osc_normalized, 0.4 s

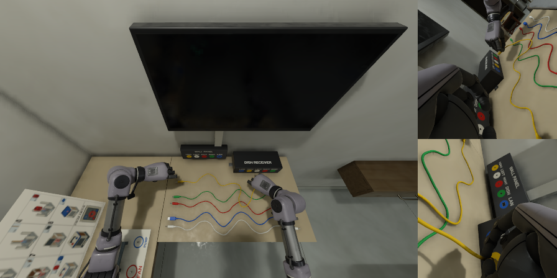R 470 -248 55, 45 -9 -89, 50 85 17, 0, tips 14 38 108, 21 52 110, 5 45 63, -12 43 56, -28 40 50. L 477 190 143, 31 -27 -91, -8 95 -30, 10, tips 16 -29 108, 22 -64 109, 5 -43 74, -11 -40 66, -27 -38 59. Base. Head 0 55. Camera 232 0 809, 57 0 -82, 0 -100 0

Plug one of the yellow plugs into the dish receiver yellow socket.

[0.106, 0.070, -0.149, 0.039, 0.024, 0.173, 0.99, 0.000, 0.000, 0.000, 0.000, 0.000, 0.000, 0.000, 0.000, 0.000, 0.000, 0.000, 0.000, 0.000, 0.000, 0.000, 0.000, 0.000, 0.000, 0.000, 0.000, 0.000, 0.79, 0.000, 0.000, 0.000, 0.000, 0.000, 0.000, 0.000, 0.000, 0.000, 0.000, 0.000, 0.000, 0.000, 0.000, 0.000, 0.000, 0.000, 0.000, 0.000, 0.000]
